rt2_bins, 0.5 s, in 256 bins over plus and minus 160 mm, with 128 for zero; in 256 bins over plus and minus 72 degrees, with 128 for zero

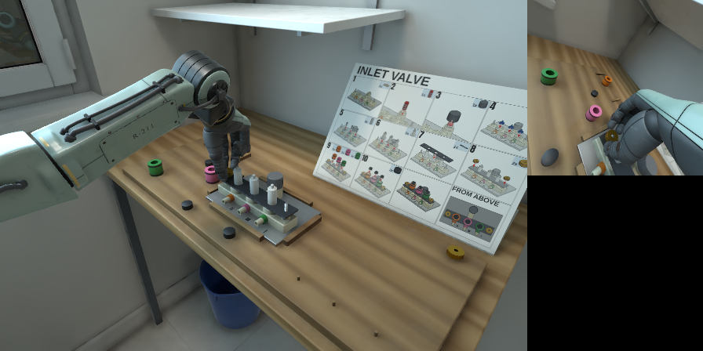R 458 -330 91, 1 -1 -100, 95 -30 2, 24, tips 20 34 149, 31 77 150, 8 78 150, -14 49 78. Base. Camera -176 -351 448, 85 -8 -52, -11 -99 -2

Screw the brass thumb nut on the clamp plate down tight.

0 128 128 128 129 128 161 248 128 134 127 128 123 127 128 125 127 128 128 127 128 128 128
